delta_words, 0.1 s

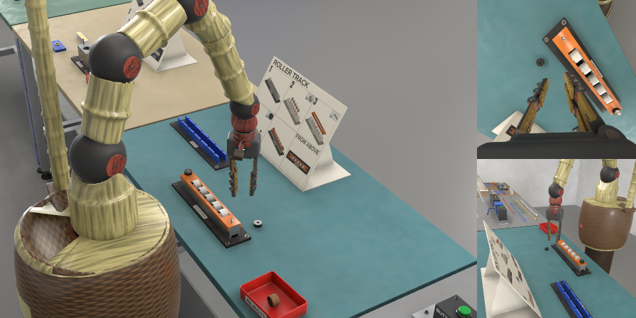R 17 1260 1783, -1 100 0, -99 -1 14, 37. Camera 1372, 0 55 84, 100 0 0

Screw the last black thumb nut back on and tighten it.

R right 27 down 1 near 23 ccw 25
